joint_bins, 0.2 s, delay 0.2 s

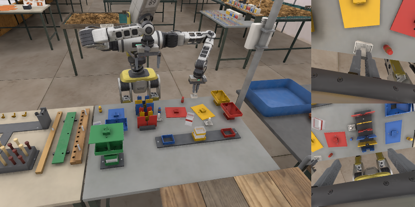R joints 114 17 -84 102 -64 97 -92, 342 -5 1174, 0 0 -100, 0 -100 0, 110. L joints 93 98 -118 133 72 -72 30, 252 366 903, 0 -1 -100, -13 -99 1, 11. Torso joints 463. Base. Camera 1273 -194 1651, -76 20 -61, 23 97 3

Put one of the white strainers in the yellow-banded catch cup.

128 128 128 128 128 128 128 255 130 94 138 105 143 124 138 20 128 128 128 128
